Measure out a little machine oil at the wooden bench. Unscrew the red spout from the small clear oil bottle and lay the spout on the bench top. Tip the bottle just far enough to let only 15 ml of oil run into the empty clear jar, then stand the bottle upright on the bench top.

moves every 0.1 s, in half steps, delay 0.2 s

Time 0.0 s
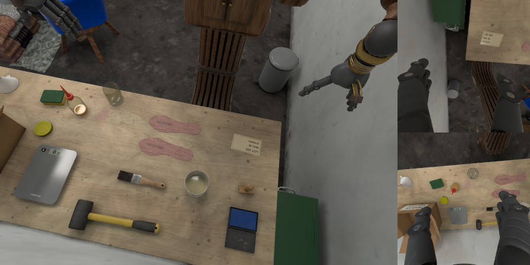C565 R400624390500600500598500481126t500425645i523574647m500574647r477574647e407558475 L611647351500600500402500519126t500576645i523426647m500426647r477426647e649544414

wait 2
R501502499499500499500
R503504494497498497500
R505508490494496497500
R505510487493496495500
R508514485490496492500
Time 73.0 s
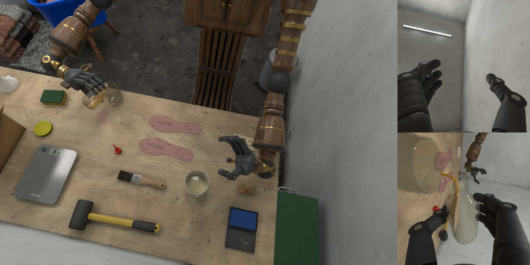C565 R412695379585514449523403512048t500466644i523526646m500531646r477531646e408662478 L532673310424436500484519403088t500554645i523448646m500449647r477448647e589678388

R501500501 L500498500
R501500501 L500498500
R500500503 L499498501
L499500501
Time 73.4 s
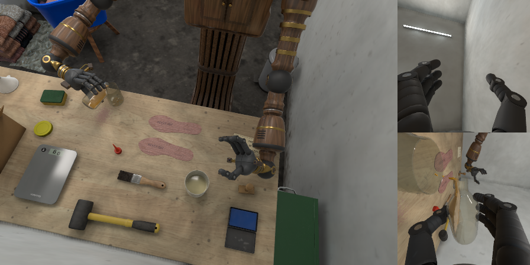C565 R412695379585514449523403512048t500466644i523526646m500531646r477531646e408662478 L533673310424435500484519403088t500554645i523448646m500449647r477448647e589677388

hold
hold
R501496501 L501498501
R499498501 L497500500
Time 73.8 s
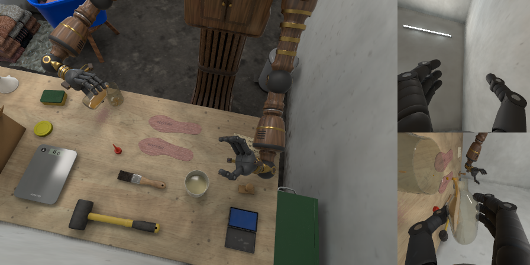C565 R413695379585514449523403512048t500466644i523526646m500531646r477531646e408662478 L533673310424435500484519403088t500554645i523448646m500449647r477448647e589677388

hold
hold
hold
hold
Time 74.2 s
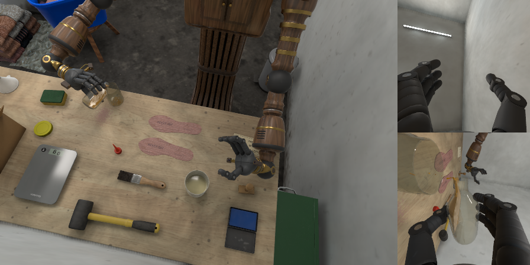C565 R412695379585514449523403512048t500466644i523526646m500531646r477531646e407662478 L532673310424435500484519403088t500554645i523448646m500449647r477448647e589677388

hold
hold
R501498499 L504498502
hold
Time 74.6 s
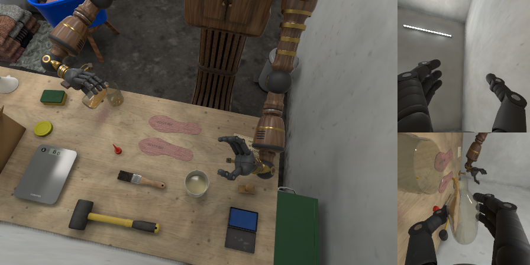C565 R412695380585514449523403512048t500466644i523526646m500531646r477531646e407662478 L532673310424435500483519403088t500554645i523448646m500449647r477448647e589677388

R501500499497500503500 L503500500
R500500497 L501500499
hold
L501498501
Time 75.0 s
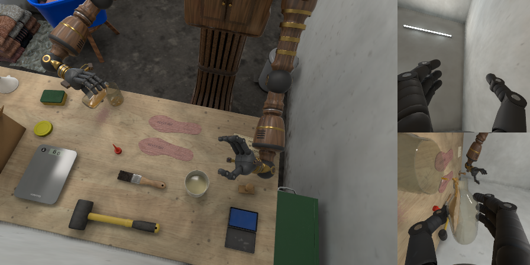C565 R412695380585514449524404513048t500466644i523526646m500531646r477531646e408662478 L532673310424436500484519403088t500554645i523448646m500449647r477448647e589677388

hold
hold
hold
hold
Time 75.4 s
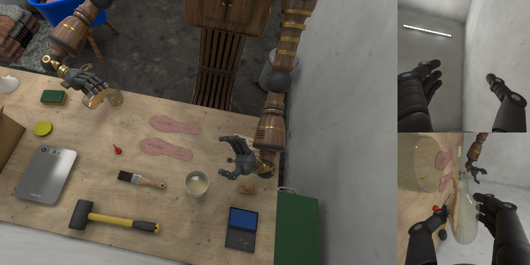C565 R412695379585514449524404513048t500466644i523526646m500531646r477531646e408662478 L533673310424436500484519403088t500554645i523448646m500449647r477448647e589678388

hold
hold
L499498501
hold
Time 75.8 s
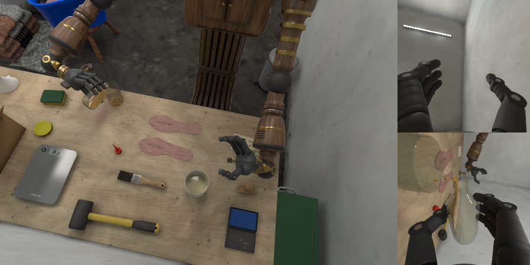C565 R412695379585514449524404513048t500466644i523526646m500531646r477531646e407662478 L533673310424436500484519403088t500554645i523448646m500449647r477448647e589678388

hold
hold
hold
hold
